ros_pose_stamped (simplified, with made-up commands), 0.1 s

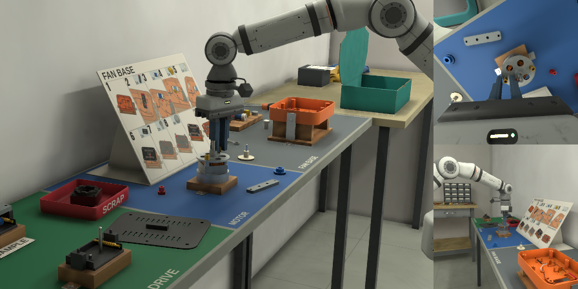R 571 418 91, 0 0 -100, 8 100 0, 15. Camera -414 1533 498, 64 -72 -26, -74 -67 2
pose: {position: {x: 0.5713, y: 0.4176, z: 0.0906}, orientation: {x: -0.038, y: -0.999, z: -0.001, w: 0.001}}
gripper: {position: 0.0155}

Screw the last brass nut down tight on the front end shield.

pose: {position: {x: 0.5714, y: 0.4172, z: 0.0909}, orientation: {x: 0.211, y: -0.977, z: -0.001, w: 0.002}}
